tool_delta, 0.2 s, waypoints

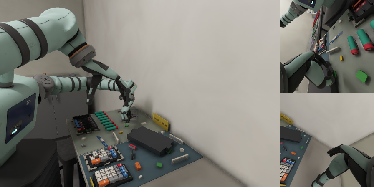R -83 158 426, 0 100 0, 100 0 9, 81, tips 13 -10 103, 18 89 104, 3 90 105. L -54 433 845, 29 95 -11, 37 -1 93, 5, tips 15 -26 90, 15 -50 92, 6 -38 54. Base. Camera 1297, 1 30 95, 100 -2 0

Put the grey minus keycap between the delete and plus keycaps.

R500500500500500500500 L491450503505500515495t501497499i501504498m500500500 B499500500
